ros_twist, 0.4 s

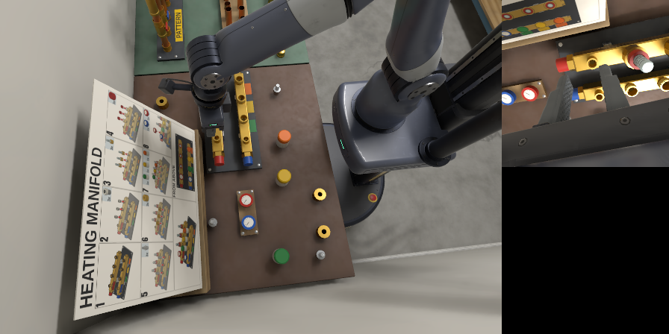R 554 51 192, 11 0 -99, 8 -100 0, 34. Base. Camera 507 369 801, -6 -31 -95, -99 12 3

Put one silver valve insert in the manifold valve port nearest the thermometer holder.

twist: {linear: {x: 0.021, y: 0.254, z: -0.083}, angular: {x: -0.02, y: 0.04, z: -0.10}}
gripper: {position: 0.034}
cmd_vel: {linear: {x: 0.000, y: 0.000}, angular: {z: 0.000}}
